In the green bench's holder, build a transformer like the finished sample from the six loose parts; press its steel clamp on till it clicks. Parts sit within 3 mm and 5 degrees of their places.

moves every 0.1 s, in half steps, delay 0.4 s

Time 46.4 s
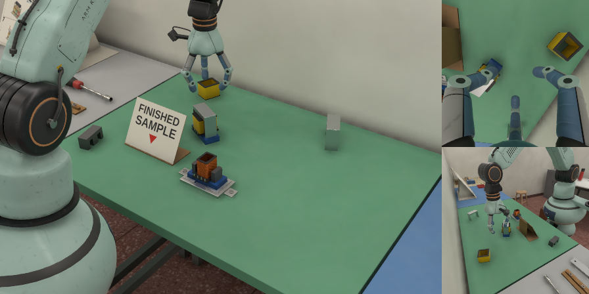C534 R487663566500600500580500559068t500458647i537521647m464521646e453551502

R501524551
R500514525
hold
hold
hold
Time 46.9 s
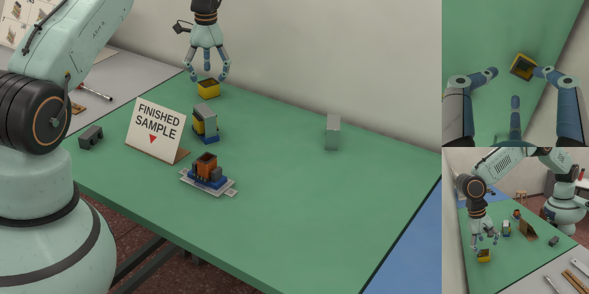C534 R486670591500600499584501554068t500458647i537521647m464521646e454575517

R501516504
R503532506
R501536504
R501530501
R500520500
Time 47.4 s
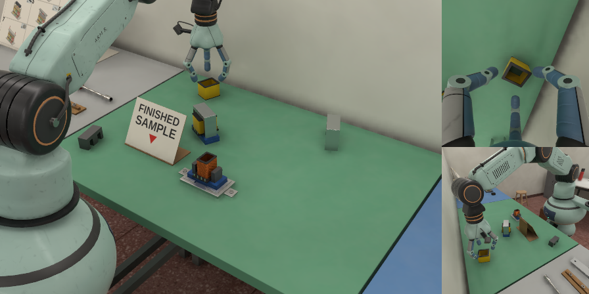C534 R486671594500600500584500554068t500458647i537521647m464521646e454579519

hold
hold
hold
Rt500512500i490494500m510494500
hold
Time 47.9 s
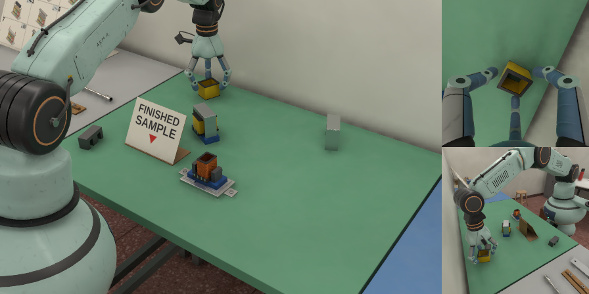C534 R487679595500600500584500554068t500458647i537521647m464521646e454585521

Rt500511500i489494500m510494500
Rt500502499i496498499m503498499
Rt500505498i492496497m508496497
Rt500510496i487493494m514492494
R500488500
R500468500
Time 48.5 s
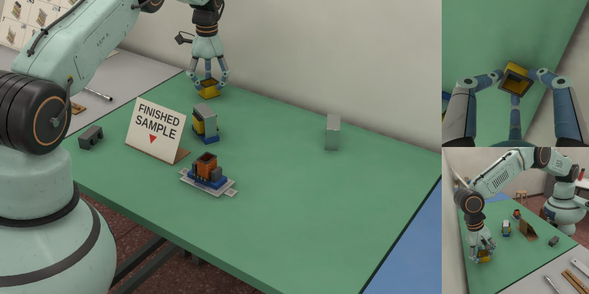C534 R487679595500600500584500554048t500468647i528516647m472516647e454585521

R500444492
R500424477500498500500
R501420456500496500500
R500434434500494500500
R502450415499492501500
R501466404499490501500
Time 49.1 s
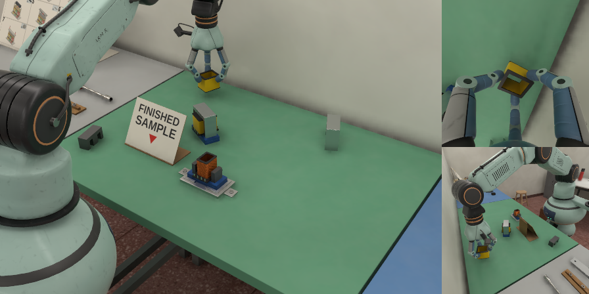C534 R487671594500600500584500554046t500470646i527515646m473515646e454580519

R500476400499490501500
R501478395499490501500
R500478400500490500500
R501480401499490499500
R501480401497492500500
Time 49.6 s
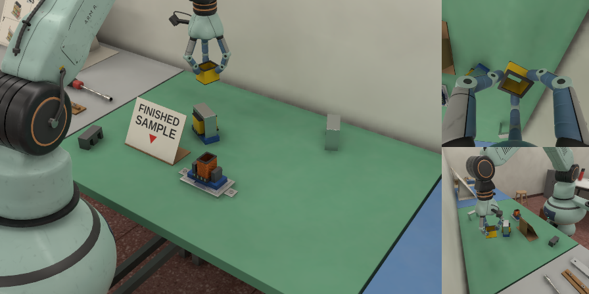C534 R487657573500600501580499560046t500470646i527515646m473515646e453555506

R501478398499492501500
R501478398499490501500
R501480401497490500500
R501480401497490500500
R500480402499490501500
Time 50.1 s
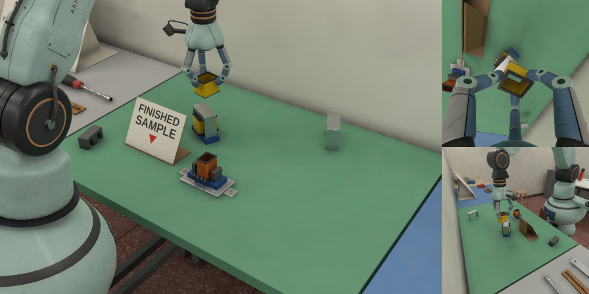C534 R487651545500600501574499567046t500470646i527515646m473515646e450537488

R501478401499490501500
R501478401499490499500
R501490401499490499500
R500510402497492500500
R502536421497492500500
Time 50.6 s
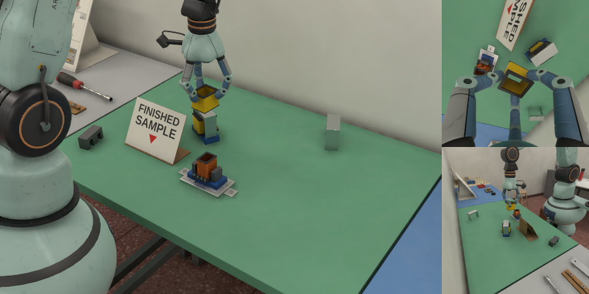C534 R487646518500600501567499574045t500470646i527515646m473515646e445526471

R502566452
R503576477497496500500
R501560493
R500538497
R500516500m514494495
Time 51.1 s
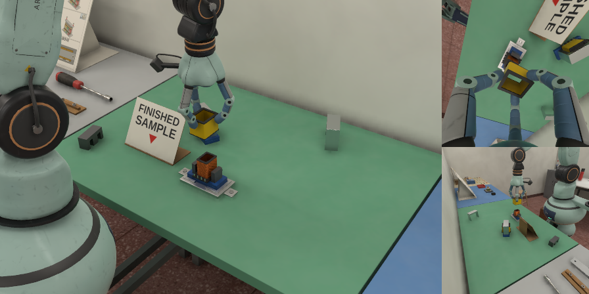C534 R487649494500600501561499579045t500470646i527515646m473515646e439521459

hold
hold
hold
R503502500500504500500
R503506500499506501500
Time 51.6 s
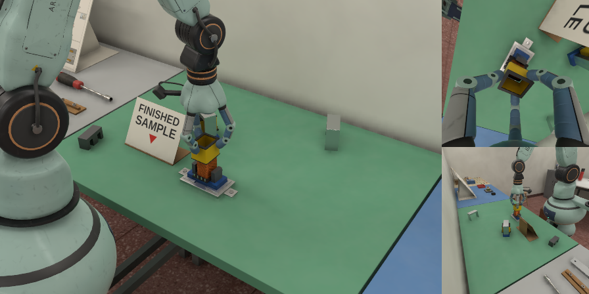C534 R487661492500600500560500580046t500470646i527515646m473515646e448525465

R503506500
R501508501
R500512500
R499516499
R500522500
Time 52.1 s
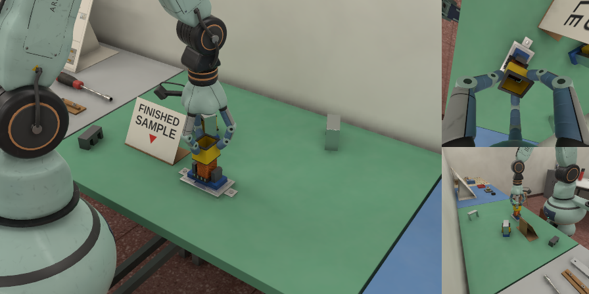C534 R487662492499600499562501578046t500470646i527515646m473515646e449526466

R500528500
R500530500
R500528500
R500522500
R499516499
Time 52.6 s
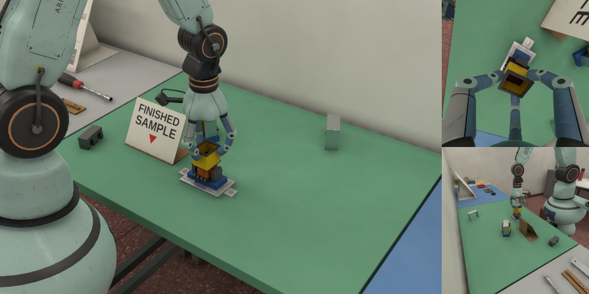C534 R487666492499600499562501578046t500470646i527515646m473515646e452528468

hold
hold
R500502500t500507498i491495497m510495497
Rt500502499i497498499m503498499
Rt500499500i501501500m499500500
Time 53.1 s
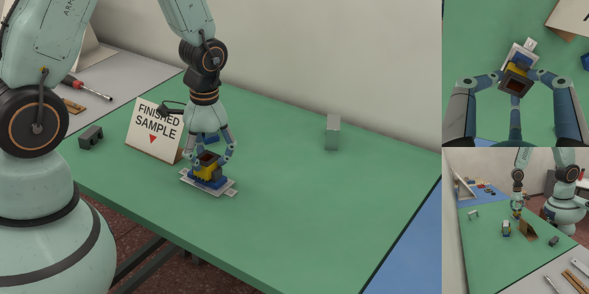C534 R487673492499600499562501578045t500470646i527515646m473515645e457531471

Rt500497500i502502500m497502500
Rt500495500i504503500m496503500
Rt500492500i506504500m494504500
Rt500494501i505503501m495503501
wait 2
R500498500
R500494500
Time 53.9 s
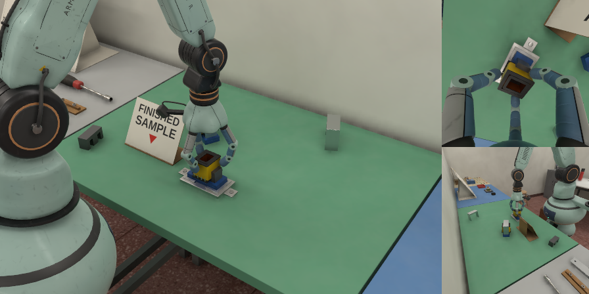C534 R487673492499600499562501578059t500462646i533519646m467519646e457531471

R500476500
R499452501
R492430503500498500500
R480420509500496500500
R455432523500494500500
R433458538499494501500
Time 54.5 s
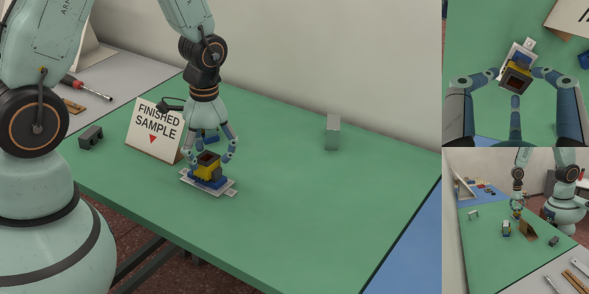C534 R487669492499600499562501578064t500460647i535520647m465520647e455530470

R417484545499492501500
R413504546501492501500
R412514548501492501500
R413516546501492501500
R413516546500492503500
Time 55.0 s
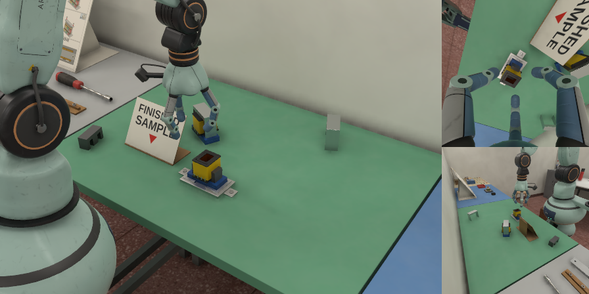C534 R476653498500600499558501581064t500460647i535520647m465520647e440521462

R413516546500492503500
R412516548501492501500
R410516547501492501500
R409516548501492501500
R410516549501494501500
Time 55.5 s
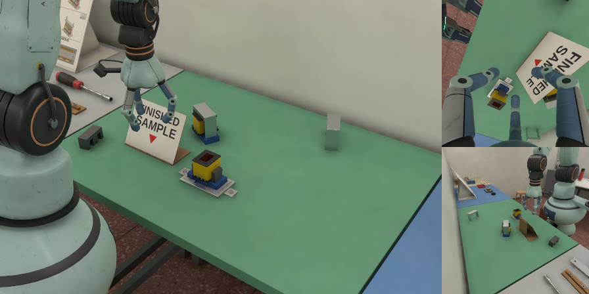C534 R452656511500600499552501585064t500460647i535520647m465520647e434521466

R412518548501494501500
R413524546501492501500
R424538541503492503500
R435554535
R462556522500498503500
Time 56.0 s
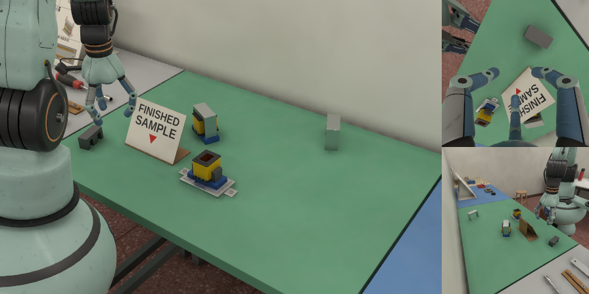C534 R428660524501600499546500589064t500460647i535520647m465520647e429524476

R483546509
R496528501
hold
hold
hold
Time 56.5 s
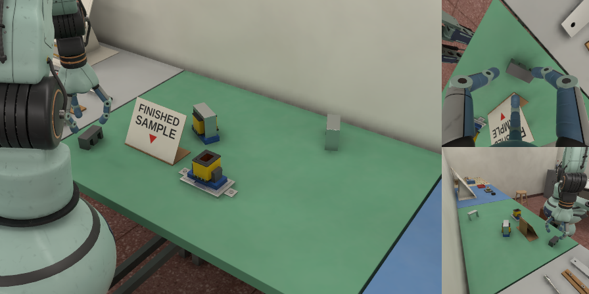C534 R412671533500600500542500591064t500460647i535520647m465520647e422532491

R499514504500498500500
R497528506
R499530504
R500526500
R501516499
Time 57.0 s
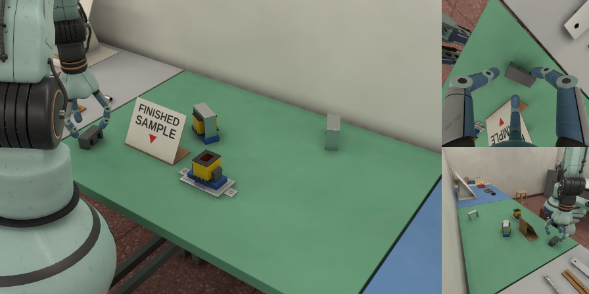C534 R412674533500600500542500591064t500460647i535520647m465520647e421534494

hold
hold
hold
Rt500509500i496498502m504498502
hold
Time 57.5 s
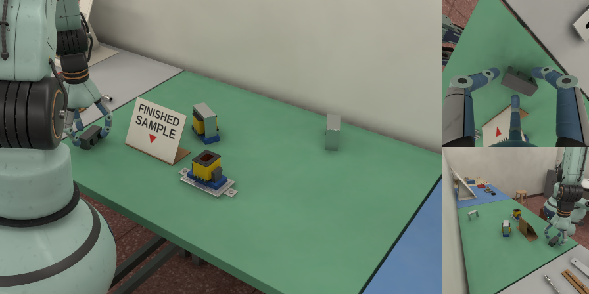C534 R412680534500600500541500591064t500460647i535520647m465520647e421538500

Ri496498502m504498502
Ri495498502m504497502
Rt500501500i495497501m505497501
Ri493496500m506496500
Ri492496499m508496499
Ri492496499m508496499
Ri492496499m507496499
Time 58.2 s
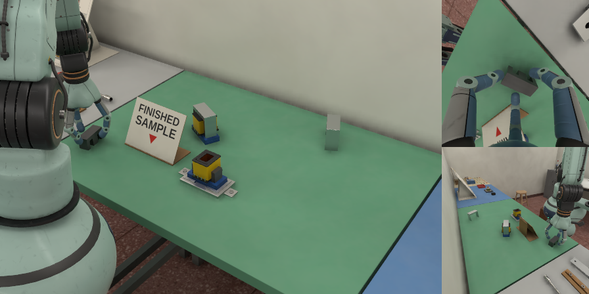C534 R412680534500600500541500591052t500469647i531518649m469518649e421538500

Ri493495498m507496498
Ri492495498m508495498
Ri492495497
R500496500i491496497
R500480500t500502499m507498498
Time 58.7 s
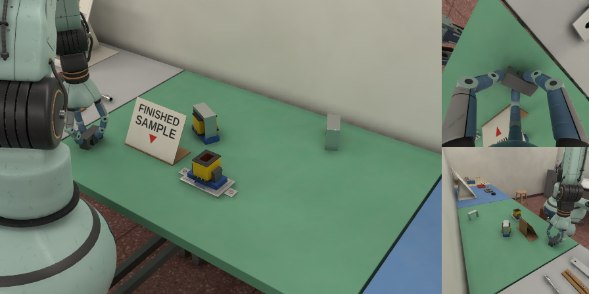C534 R412680534500600500541500591036t500470647i520512649m479512649e421538499

R500458500500498500500t500504499
R499432499500492500500t500505498
R503412497500486500500t500506498
R514408491500476500500
R529418484500468500500
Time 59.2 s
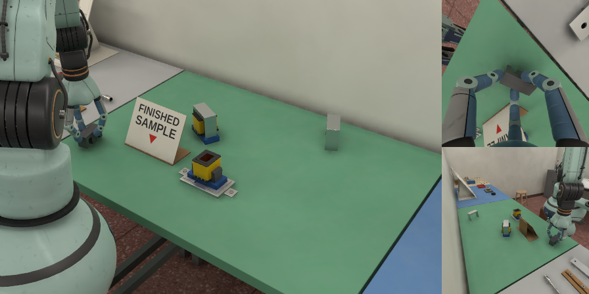C534 R412677534500600500541500591034t500469647i519509649m480510649e421537498

R551436474500464500500
R566458464500464500500
R576476459499464499500
R579486459499464499500
R579492459499466499500
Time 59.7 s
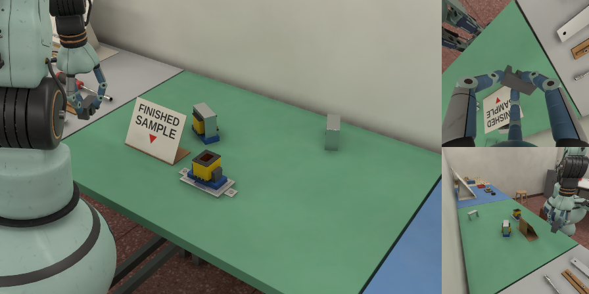C534 R416655532500600501522499598033t500470646i519510649m480511650e423525480

R579494456499466499500
R580494458500464500500
R581492456501464499500
R581492456500464497500
R580492458500464497500
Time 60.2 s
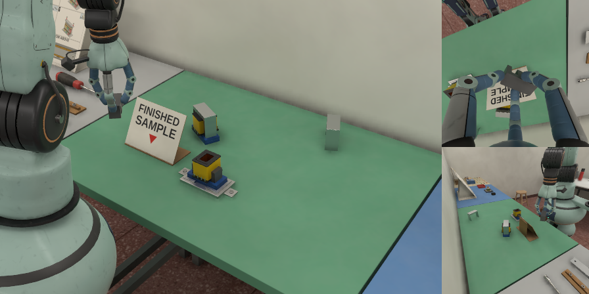C534 R437650520499600500489500599033t500470646i518510649m480511650e429520466

R583494458499464499500
R583492458499466499500
R580492458500466497500
R580494458500464497500
R580502458500464497500
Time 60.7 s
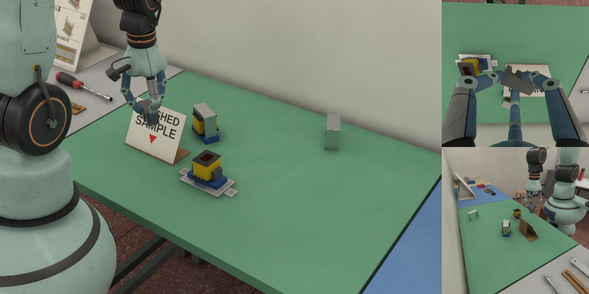C534 R458648508499600501456499590033t500470646i518510649m480511650e431519459

R577514461499466499500
R566540467499472499500
R552562472499478496500
R528562485499488496500
R511550494499496499500
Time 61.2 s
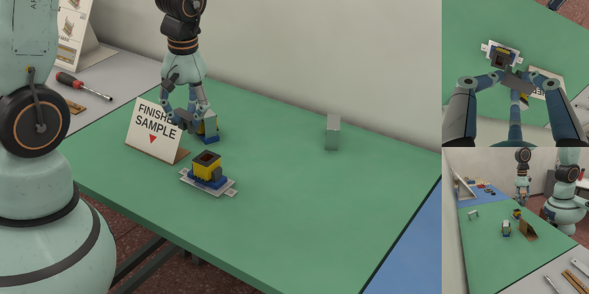C534 R480647496499600501429499570033t500470646i518510649m480511650e436520458

R501528499
hold
hold
hold
R503502497504502501500
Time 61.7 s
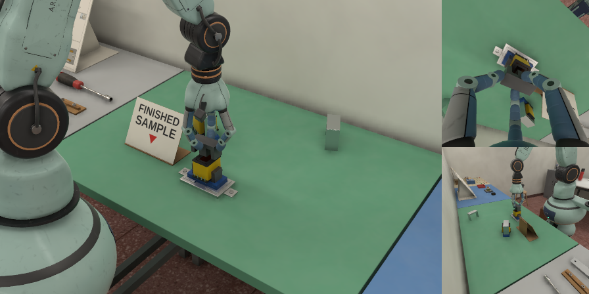C534 R489661492500600500420500560033t500470646i518510649m480511650e448525465

R503506494506502503500
R503506494
R501508499
R500514500
R500520500
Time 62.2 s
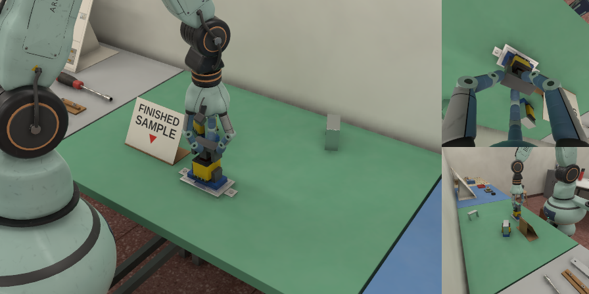C534 R489662491499600502421499561033t500470646i518510649m480511650e450526465

R500520500
R500518500
R499510499
hold
R500502500t500499501
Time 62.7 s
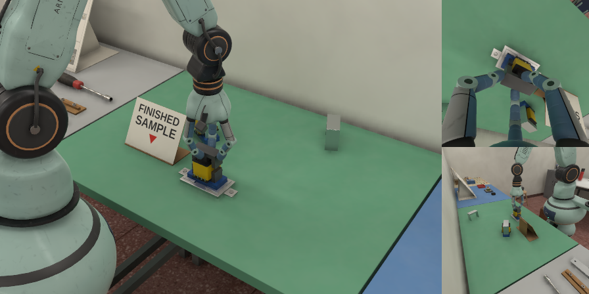C534 R489666491499600502421498561033t500470646i518510649m480511650e453527466

hold
Ri494497498m506498499
Rt500501499i498499499m502500499
Rt500501499i501501500m499501500
Rt500498499i503502500m497502500
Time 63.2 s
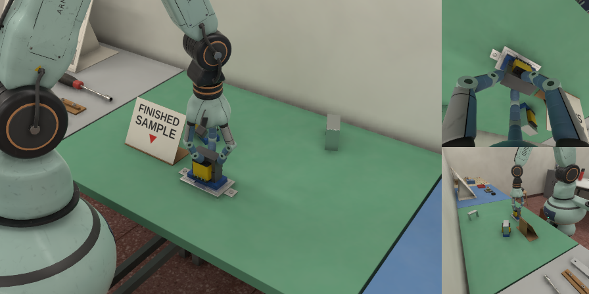C534 R489668491499600502421498561034t500469647i518510649m480511649e454529467

Rt500496500i504503500m495503500
Rt500489500i517511498m485510498
Rt500494500i517511497m485510497
Rt500499500m491506497
Rt500504500i502502499m500501499
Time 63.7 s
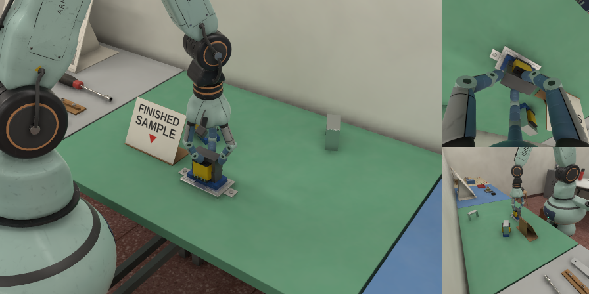C534 R489668491499600502421498561037t500468646i520510649m478511649e454529467

Ri497498500m503498500
R501496501i495497500m503498500
R507476504m502499500
R517456508500504500500i498499500
R543458519499514501500
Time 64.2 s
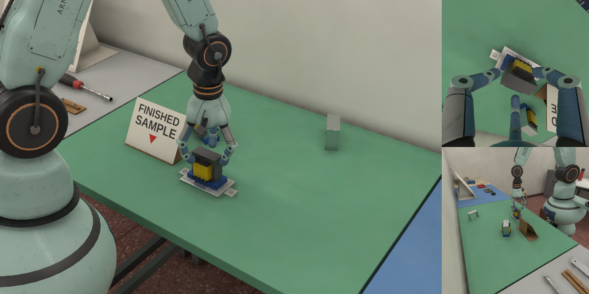C534 R489668491499600502421498561062t500463647i535520646m466520646e454529468

R566470533499524501500
R576488540499532501500
R577500539500536500500
R574508536500536500500
R573508537499536499500
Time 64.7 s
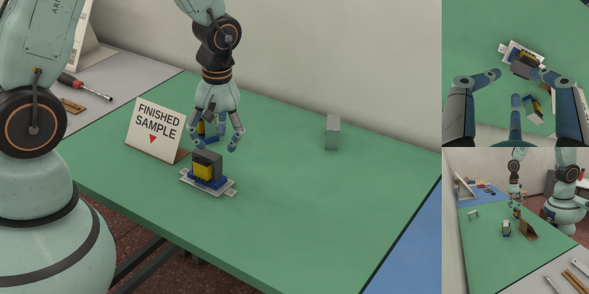C534 R496660494499600502425498566056t500464646i531518646m469518646e452527466

R574508539499538499500
R576506540500538500500
R575506537500538500500
R573508537500536497500
R574508539500536497500
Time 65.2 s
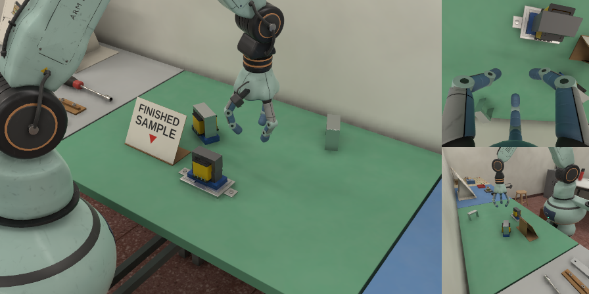C534 R516660504499600501451498587056t500464646i531518646m469518646e463535471

R574508539499538499500
R573508537499536499500
R574508539501536499500
R577508539501534499500
R577512539500530497500
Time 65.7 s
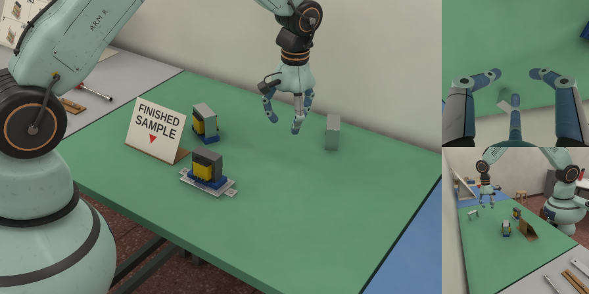C534 R537662514499600500485499599056t500464646i531518646m469518646e475548478

R563516530500520497500
R547516523
R524510512
R507504504
hold
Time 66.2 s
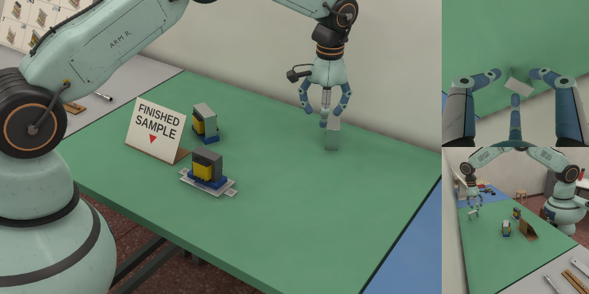C534 R557665524500600500516500599056t500464646i531518646m469518646e487567483

R500500500500500500500
hold
hold
R503514497i501501500
R506528494500502500500
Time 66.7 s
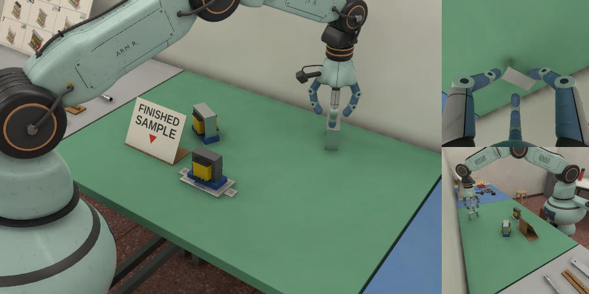C534 R562666526500600500518500598056t500464646i531518646m469518646e490575485

R504532496
R501528499
R500516500
R500504500
hold
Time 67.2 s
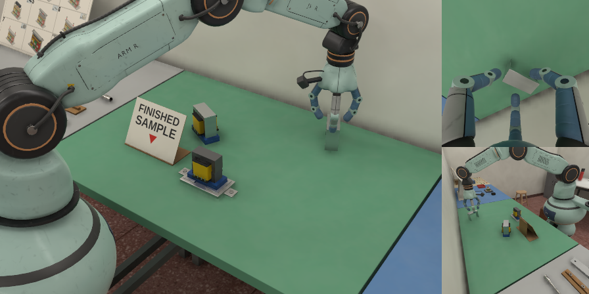C534 R562670526500600500519500598056t500464646i531518646m469518646e491578485

hold
Rt500506500i496497500m505497500
Rt500512500i491494500m510494500
Rt500512500i491494500m510494500
Rt500505500i491495500m506497500
Rt500504500i496498500m504497500
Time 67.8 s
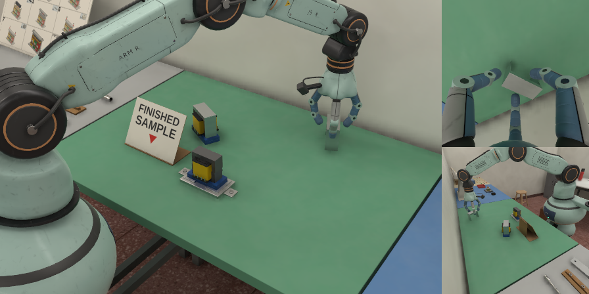C534 R562673526500600500519500598056t500464646i532518646m469518646e492579485

Rt500501500i499500500m501499500
Rt500506498i494497497m507496497
Rt500510496i488494495m513493494
R499498499t500512495i485492493m516491492
R490484496t500507497i490495496m511495496
R479468490m510495496
R457462478500492500500
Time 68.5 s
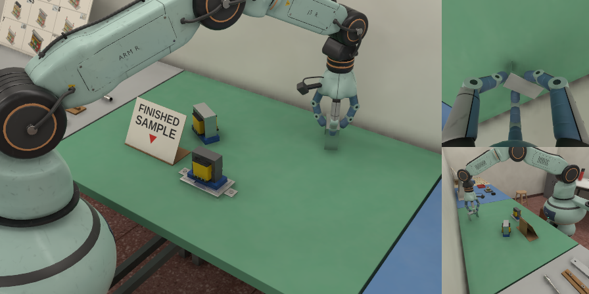C534 R562673526500600500519500598034t500476647i523513646m478512647e492579485

R439464468500482500500t500507497m511494495
R432470464500472500500i490495496
R433476466500466500500t500508497i488494495m513494495
R433478466500464500500t500509496i487493494m514493493
R433478466499466501500t500510496i486493494m515493493
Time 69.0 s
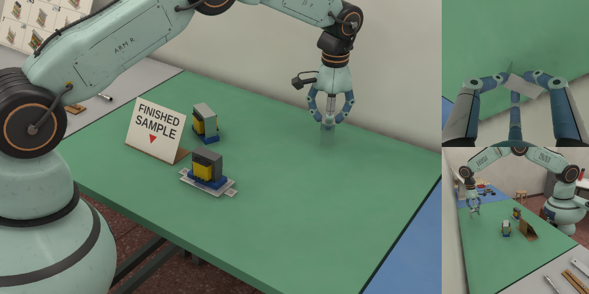C534 R557668523500600500517500599031t500478646i522512646m479512646e488570484

R434478467499466501500t500509496i487494494m514494494
R434480467499464501500t500510496i486493494m515493494
R436480466499466501500
R434478467499466501500t500508497i488494495m513494495
R434480467499466501500t500509497i486493494m514493494
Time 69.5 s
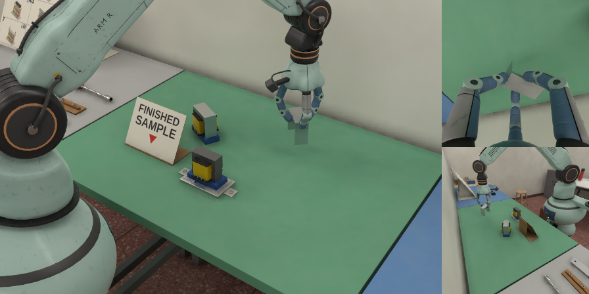C534 R539661514501600501487500599031t500478646i522512646m479512646e476549478

R434480467500464500500t500509496m515493493
R434480467501464501500t500506498i490496496m511495496
R434480467500466503500
R436480466499466501500i489495495m511495495
R433480466499466501500t500508497i487494495m513494494
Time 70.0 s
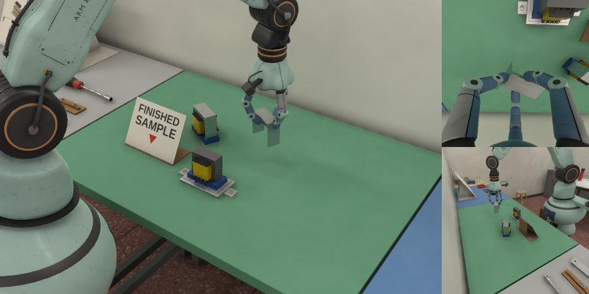C534 R521656505501600500455500589031t500478646i522512646m479512646e464536472

R432484464499468501500t500509496i486494494m515493493
R432490464499474501500t500508497i487495495m513494494
R447506474500486500500t500506497i489496496m511495495
R466518483t500507497i487494495m513494494
R486516492499498501500t500506498i490496496m511496496
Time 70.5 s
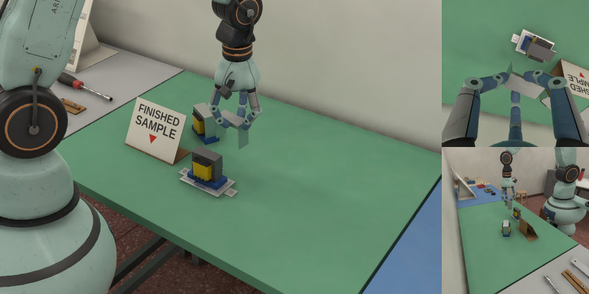C534 R503650496501600501428500570031t500478646i522512646m479512646e450526464

hold
hold
hold
R503504500500504503500
R504508499501508504500
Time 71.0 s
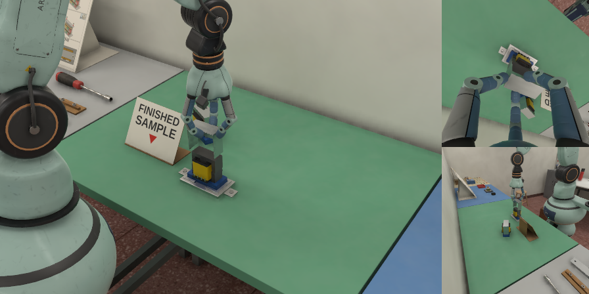C534 R491652490501600500420500560031t500478646i522512646m479512646e443522460

R504508499
R501508499
R500514500
R500522500
R500532500
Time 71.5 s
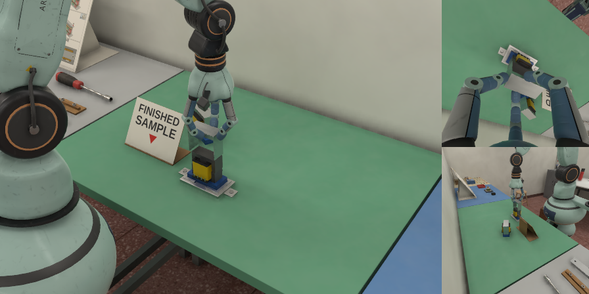C534 R491653490499600501422499562031t500478646i522513646m479513646e445523461

R500538500
R500542500
R500540500
R500532500
R499522499t500505498i489496496
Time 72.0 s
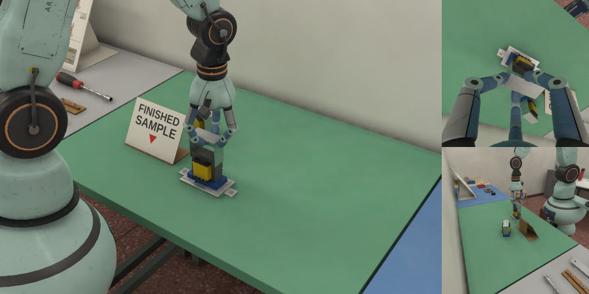C534 R491658489499600501422498563031t500478646i522513646m479513646e449525463

R499510499
hold
Rt500506498i488496496m512495495
Rt500505498i489496496
Rt500504498i491497497m509497496
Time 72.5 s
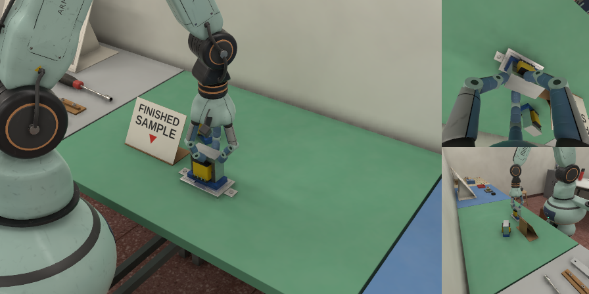C534 R491667489498600501422498562031t500478646i522513646m479513646e455529467

Rt500501499i497499499m503499499
Rt500499500i501500500m499500500
Rt500497500i503501500m497501500
Rt500495500i504502500m496502500
Rt500493500i505503500m495503500
Ri502502500m497501500
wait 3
